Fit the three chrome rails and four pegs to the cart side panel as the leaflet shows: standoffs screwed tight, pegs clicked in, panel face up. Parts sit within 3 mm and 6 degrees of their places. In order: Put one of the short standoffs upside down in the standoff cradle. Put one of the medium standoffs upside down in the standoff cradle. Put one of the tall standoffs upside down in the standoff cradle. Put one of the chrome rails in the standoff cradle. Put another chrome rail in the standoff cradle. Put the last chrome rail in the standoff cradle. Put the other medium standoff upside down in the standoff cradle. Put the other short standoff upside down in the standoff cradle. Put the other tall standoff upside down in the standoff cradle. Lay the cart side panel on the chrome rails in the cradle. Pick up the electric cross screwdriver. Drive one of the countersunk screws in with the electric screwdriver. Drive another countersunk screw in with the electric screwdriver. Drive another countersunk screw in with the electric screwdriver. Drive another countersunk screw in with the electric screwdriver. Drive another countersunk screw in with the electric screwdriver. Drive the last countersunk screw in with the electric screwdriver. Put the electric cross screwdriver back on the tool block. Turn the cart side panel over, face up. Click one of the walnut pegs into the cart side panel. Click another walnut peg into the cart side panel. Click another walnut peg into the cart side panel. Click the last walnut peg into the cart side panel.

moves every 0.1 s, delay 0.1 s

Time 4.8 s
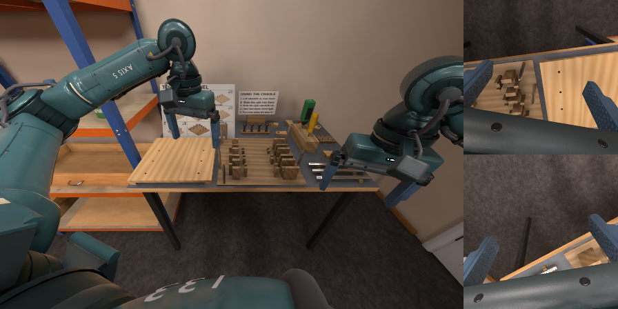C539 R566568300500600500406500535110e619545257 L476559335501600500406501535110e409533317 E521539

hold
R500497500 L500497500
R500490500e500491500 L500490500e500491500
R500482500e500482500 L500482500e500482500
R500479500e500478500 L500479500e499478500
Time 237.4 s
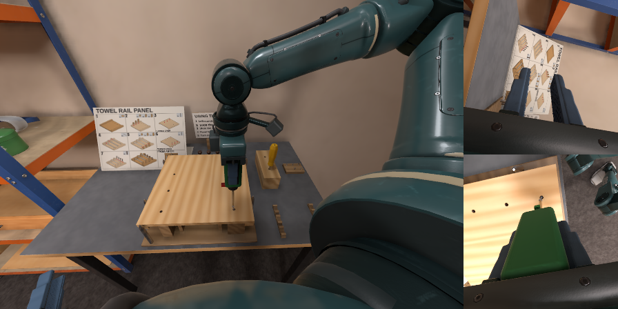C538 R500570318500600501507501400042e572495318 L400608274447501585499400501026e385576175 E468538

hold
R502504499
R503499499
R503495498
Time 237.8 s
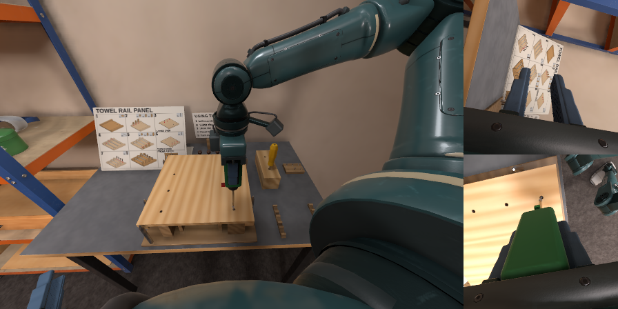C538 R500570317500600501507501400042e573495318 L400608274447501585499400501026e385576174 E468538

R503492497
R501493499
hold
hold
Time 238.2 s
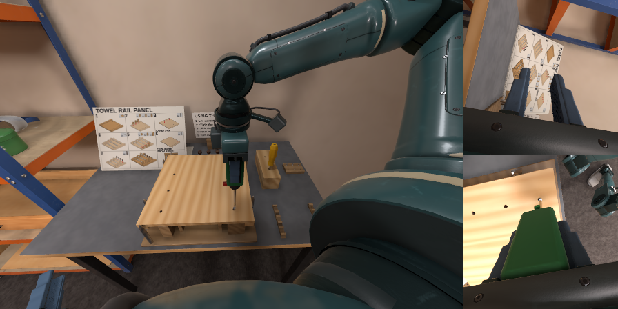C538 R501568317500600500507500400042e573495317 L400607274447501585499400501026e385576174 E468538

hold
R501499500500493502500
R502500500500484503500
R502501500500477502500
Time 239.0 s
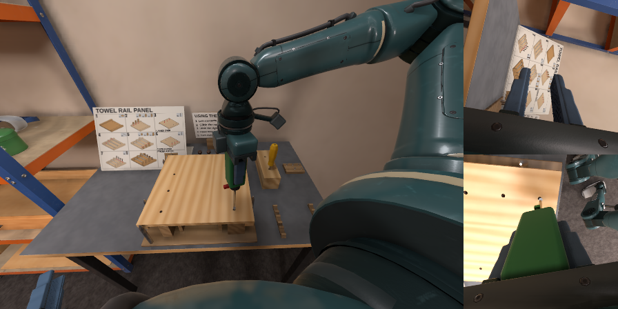C538 R501570317498600499527500404042e575497318 L400608274447501585499400501026e385576174 E468538

R500500501500541500500
R499500501500518500500
R499500500500491500500
R500500500500486500500
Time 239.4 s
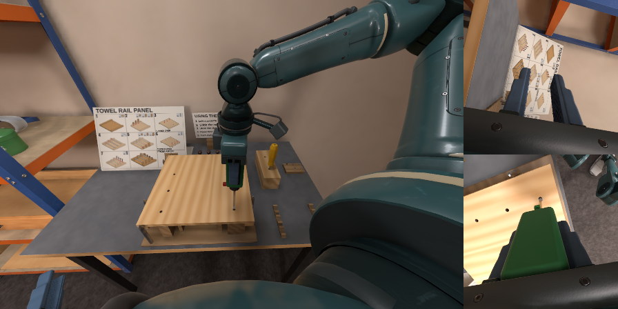C538 R501570317498600500501500400042e574495317 L400608274447501585499400501026e385576174 E468538

hold
hold
hold
R500501500
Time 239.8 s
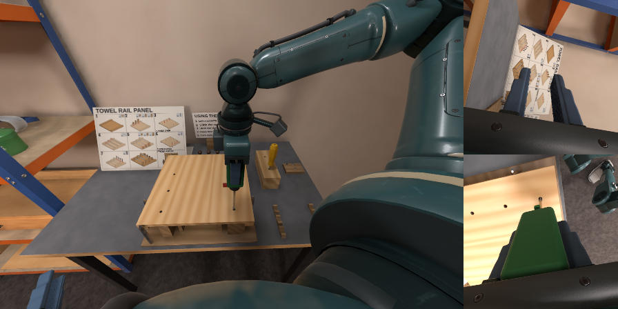C538 R501570317498600500506500400042e575496317 L400608274447501585499400501026e385576174 E468538

R500502500
R500503499
R500504500
hold
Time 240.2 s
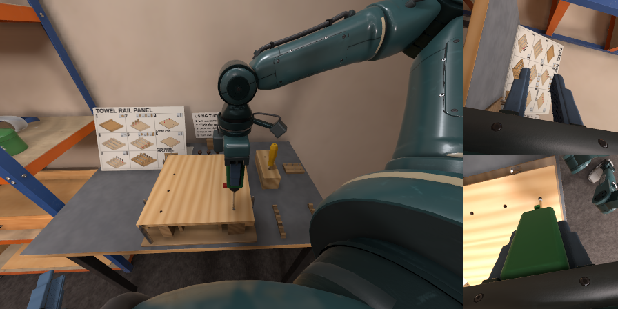C538 R501571317498600500506500400042e575496317 L400608274447501585499400501026e385576175 E468538

hold
hold
R500505500
R500506500
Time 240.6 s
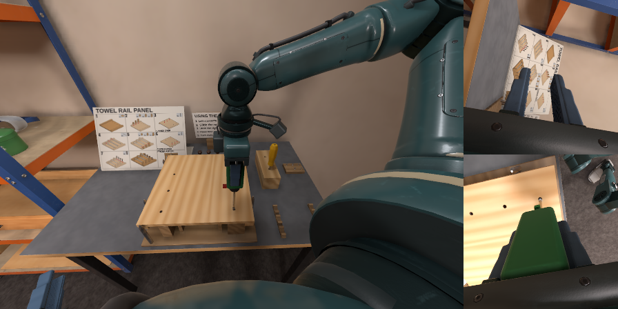C538 R501571317498600500506500400042e574496318 L400608274447501585499400501026e385576175 E468538

R500507500
R500508500
hold
R501509500
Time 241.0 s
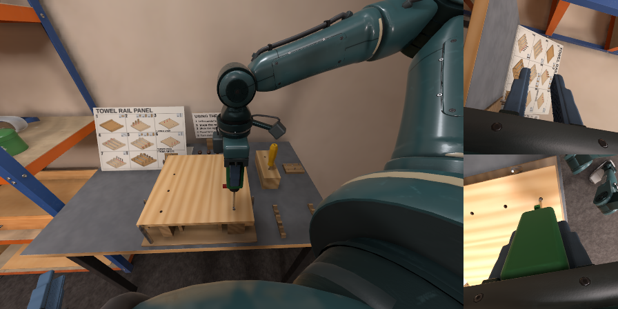C538 R501572318498600501507501400042e574496318 L400608274447501585499400501026e385576175 E468538

hold
hold
R500509499499500500500
hold
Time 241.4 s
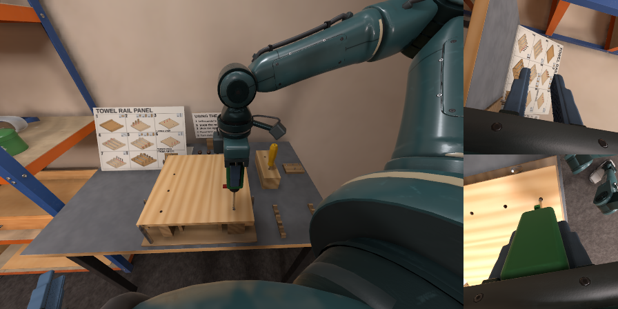C538 R501572318498600501507501400042e574496318 L400608274447501585499400501026e385576175 E468538

hold
hold
R501508500
R500508500
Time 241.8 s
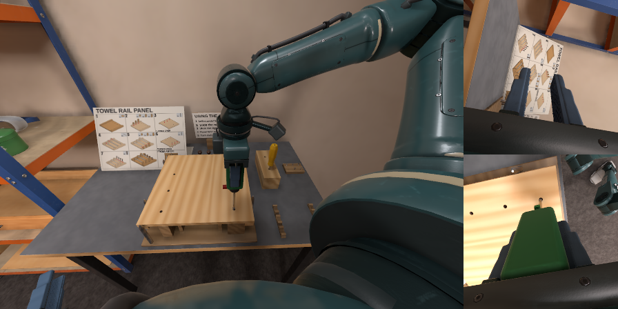C538 R501572318498600501507501400042e574496318 L400608274447501585499400501026e385576175 E468538

R500508500
R500509500
hold
hold
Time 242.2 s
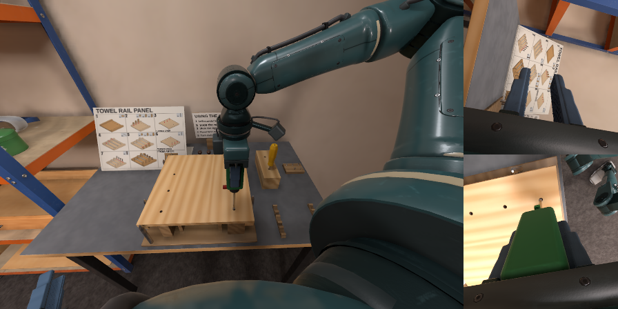C538 R501573318498600501508501400042e573496318 L400608274447501585499400501026e385576175 E468538

hold
hold
R500508499
hold
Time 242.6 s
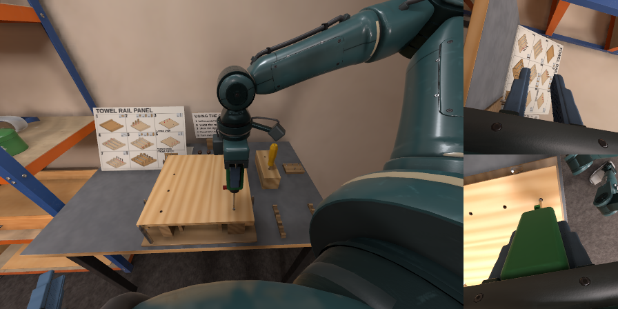C538 R501573318498600501508501400042e573496318 L400608274447501585499400501026e385576175 E468538

hold
hold
hold
R500507500
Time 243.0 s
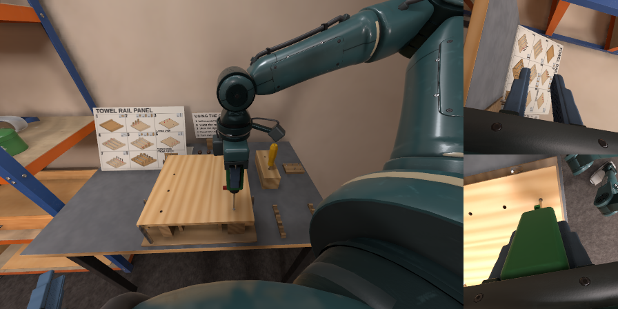C538 R501573317498600501508501400042e573496318 L400608274447501585499400501026e385576175 E468538

R500508500
hold
R500508500
hold
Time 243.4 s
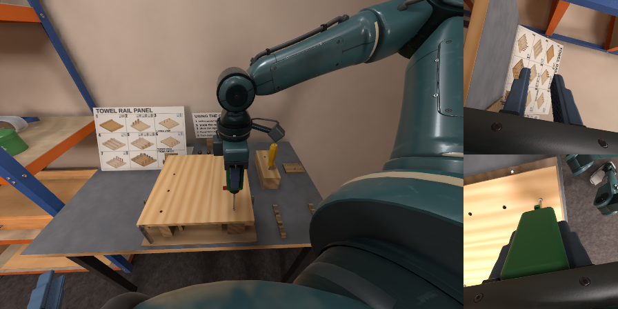C538 R501573318499600501508501400042e573496318 L400608274447501585499400501026e385576175 E468538

R500509500
hold
hold
hold
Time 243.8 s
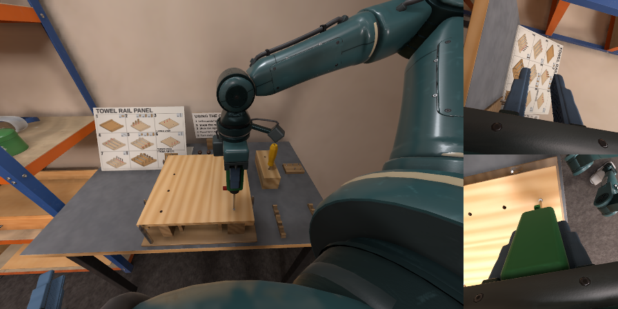C538 R501574318499600501508501400042e573496319 L400608274447501585499400501026e385576175 E468538

hold
hold
R500508500
R500509500
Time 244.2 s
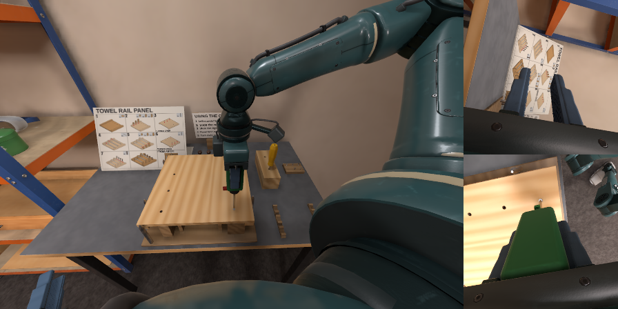C538 R501574318499600501508501400042e573496319 L400608274447501585499400501026e385576175 E468538

hold
hold
hold
hold
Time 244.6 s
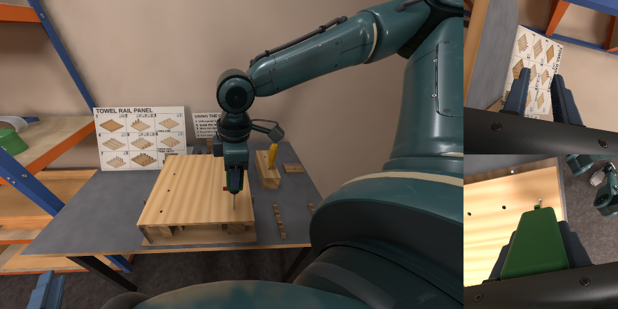C538 R501574318499600501509501400042e573496319 L400608274447501585499400501026e385576175 E468538

hold
hold
hold
hold
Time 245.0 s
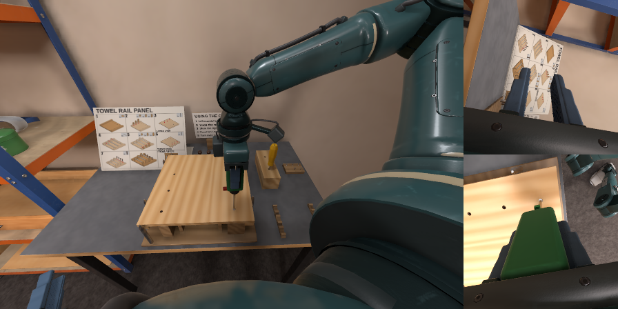C538 R501574318499600501508501400042e573496319 L400608274447501585499400501026e385576175 E468538

R503495501
R509482504
R523472511
R536470519
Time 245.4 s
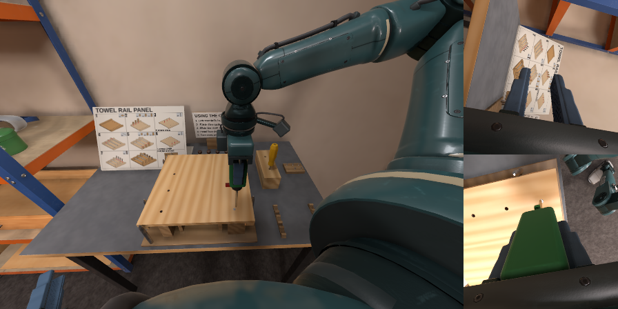C538 R506568319498600500507500400042e580498316 L400607274447501585499400501026e385576174 E468538

R545479528
R548489537
R547496542
R546499543
